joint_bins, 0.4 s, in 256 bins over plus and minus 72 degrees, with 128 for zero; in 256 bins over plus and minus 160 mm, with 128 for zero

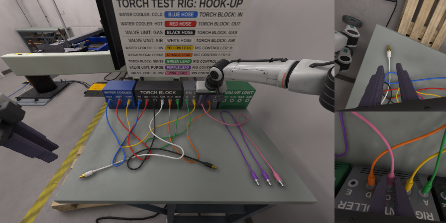R joints 102 20 -120 59 96 -52 40, 714 -191 79, 45 0 -89, -1 100 0, 13. L joints 81 87 -59 127 106 -96 -14, 336 329 179, 11 -17 -98, 84 54 0, 27. Torso joints 370. Base. Head 1 41. Camera 154 1 488, 76 1 -65, 1 -100 0

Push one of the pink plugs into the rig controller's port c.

125 125 130 120 130 127 122 1 128 128 128 128 128 128 128 53 128 128 128 128 128 128
